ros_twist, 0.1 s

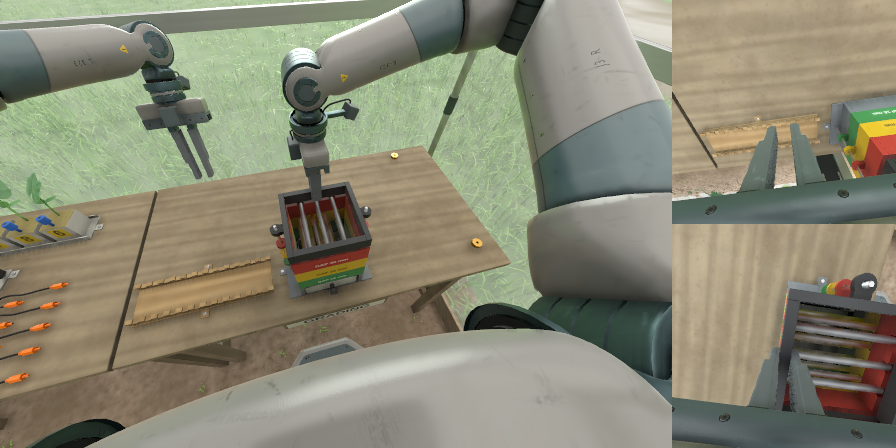R 513 -64 235, 0 1 -100, -100 0 0, 13. L 642 207 251, -34 0 -94, 0 -100 0, 19. Base. Camera 127 -18 657, 55 -14 -82, -25 -97 0

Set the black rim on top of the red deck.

right_twist: {linear: {x: 0.000, y: 0.000, z: 0.000}, angular: {x: 0.00, y: 0.00, z: 0.00}}
right_gripper: {position: 0.000}
left_twist: {linear: {x: 0.000, y: 0.000, z: 0.000}, angular: {x: 0.00, y: 0.00, z: 0.00}}
left_gripper: {position: 0.019}
cmd_vel: {linear: {x: 0.000, y: 0.000}, angular: {z: 0.00}}
